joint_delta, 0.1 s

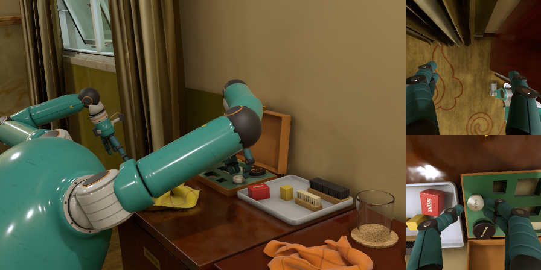R joints 143 51 -86 83 111 -93 -28, 562 -57 61, 0 0 -100, -2 100 0, 36, tips 0 -27 146, 12 26 147, -12 26 147. L joints 146 141 -88 139 -79 88 -60, 358 422 41, 33 0 -94, 1 -100 0, 126, tips 0 75 145, 12 -74 147, -12 -74 147. Torso joints 242. Base. Camera -139 -1131 520, 46 85 -26, 87 -50 -7

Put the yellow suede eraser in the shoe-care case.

R508517509484504475475499t500500500i500500500m500500500 L500500500500500500500500 B500500500
